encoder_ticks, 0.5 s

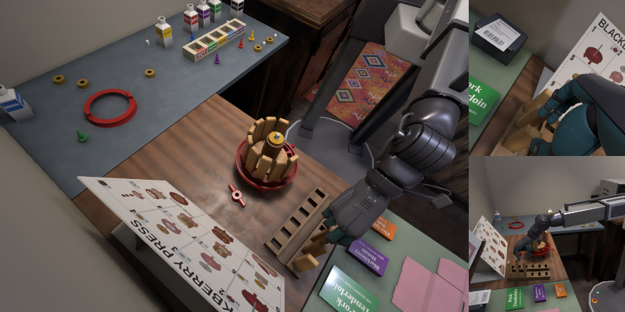R joints 16 84 203 -8 -48 15, 812 -216 150, 0 1 -100, 90 -45 0, 28, tips 15 26 122, 24 69 123, 6 69 123, -8 31 78, -18 32 70. Torso joints 717. Base. Camera 1023 -443 641, -53 -9 -85, -33 94 10
2225,3008,203,1956,1499,2214,28,15,26,122,24,69,123,6,69,123,-8,31,78,-18,32,70,717,0,0,2048

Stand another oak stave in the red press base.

2223,2991,206,1947,1515,2220,20,15,29,122,24,67,123,6,63,123,-8,31,77,-18,32,70,717,0,0,2048
